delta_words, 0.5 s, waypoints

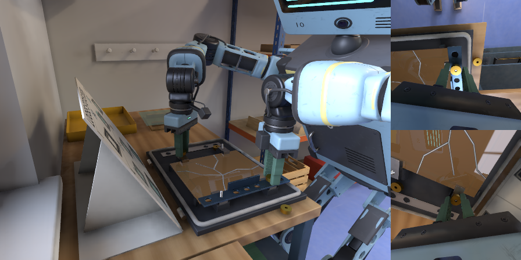R -36 315 667, 0 100 -1, -46 0 -89, 22. L 188 310 520, -1 100 -1, 14 0 -99, 29. Base. Camera 372, 0 35 94, 100 -1 0

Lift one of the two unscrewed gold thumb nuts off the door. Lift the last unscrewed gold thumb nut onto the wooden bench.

R right 0 ccw 6 close 22 L right 0 ccw 6 close 29 B500500500
